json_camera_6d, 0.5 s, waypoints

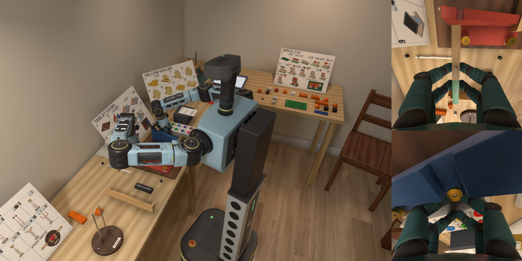R -193 -1 1826, 17 62 77, -74 -44 51, 15, tips 16 -18 130, 19 13 130, -19 5 130, -19 -5 130. L -343 115 1505, -5 76 65, 94 26 -23, 5, tips 20 9 130, 19 -12 131, -19 -12 130, -19 9 130. Base. Camera 1212, 1 -77 -64
{"right": {"position": [-0.193, -0.001, 1.826], "rotation": [-0.656, 0.652, -0.380, -0.736, -0.441, 0.514], "gripper": 0.015, "thumb": [0.016, -0.018, 0.130], "index": [0.019, 0.013, 0.130], "middle": [-0.019, 0.005, 0.130], "ring": [-0.019, -0.005, 0.130]}, "left": {"position": [-0.343, 0.115, 1.505], "rotation": [0.341, -0.594, 0.728, 0.939, 0.256, -0.231], "gripper": 0.005, "thumb": [0.020, 0.009, 0.130], "index": [0.019, -0.012, 0.131], "middle": [-0.019, -0.012, 0.130], "ring": [-0.019, 0.009, 0.130]}, "base": [0.000, 0.000, 0.000]}

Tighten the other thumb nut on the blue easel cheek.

{"right": {"position": [-0.202, 0.006, 1.813], "rotation": [-0.619, 0.661, -0.424, -0.771, -0.409, 0.488], "gripper": 0.043, "thumb": [0.018, -0.034, 0.131], "index": [0.019, 0.027, 0.131], "middle": [-0.019, 0.025, 0.130], "ring": [-0.019, -0.025, 0.131]}, "left": {"position": [-0.344, 0.117, 1.503], "rotation": [0.341, -0.596, 0.726, 0.939, 0.256, -0.231], "gripper": 0.000, "thumb": [0.020, -0.017, 0.114], "index": [0.018, 0.029, 0.099], "middle": [-0.020, 0.027, 0.100], "ring": [-0.020, -0.030, 0.099]}, "base": [0.000, 0.000, 0.002]}
